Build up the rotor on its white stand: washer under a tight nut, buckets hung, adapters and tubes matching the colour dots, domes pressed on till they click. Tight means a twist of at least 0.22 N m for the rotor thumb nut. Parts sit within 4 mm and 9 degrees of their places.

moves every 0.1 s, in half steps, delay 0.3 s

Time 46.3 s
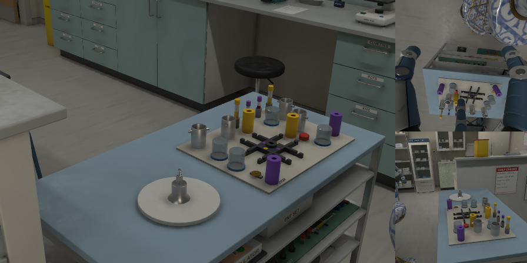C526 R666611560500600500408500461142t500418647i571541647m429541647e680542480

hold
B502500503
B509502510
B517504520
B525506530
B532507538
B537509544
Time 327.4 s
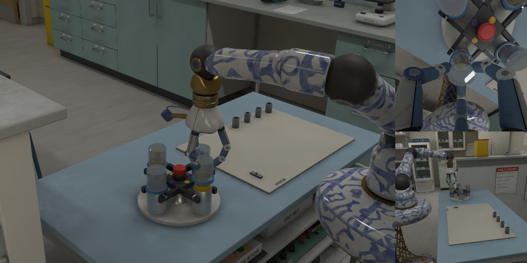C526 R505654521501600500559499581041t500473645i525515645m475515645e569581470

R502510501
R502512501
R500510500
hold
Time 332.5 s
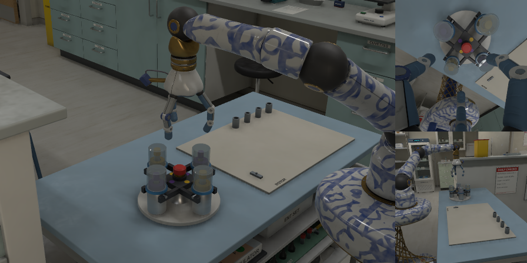C526 R490630533501600501559499581109t500437647i554531647m446531647e558579489

R491492505t500492499
Rt500497500
Rt500499500
Rt500501500
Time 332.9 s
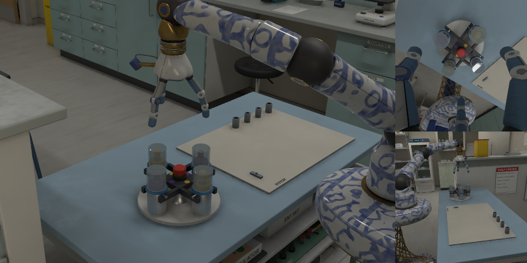C526 R486625536501600500559499581142t500418647i571540647m429541647e555580496

Rt500501500
hold
hold
hold
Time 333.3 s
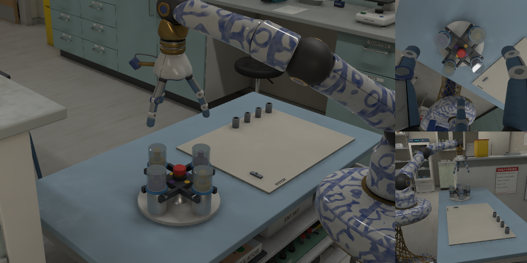C526 R486625536500600500559500581142t500418647i571541647m429541647e556580496

hold
hold
hold
hold
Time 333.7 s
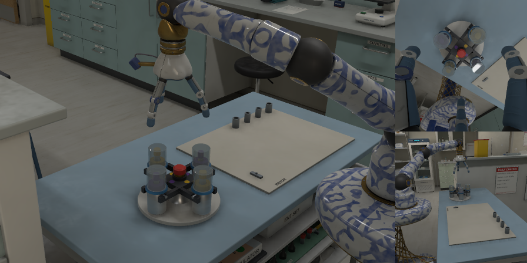C526 R486625536500600500559500581142t500418647i571541647m429541647e556580496

hold
hold
hold
hold
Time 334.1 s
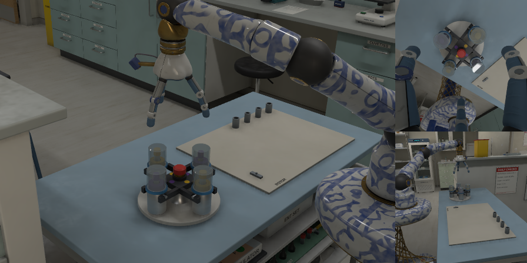C526 R486625536500600500559500581142t500418647i571541647m429541647e556580496

done
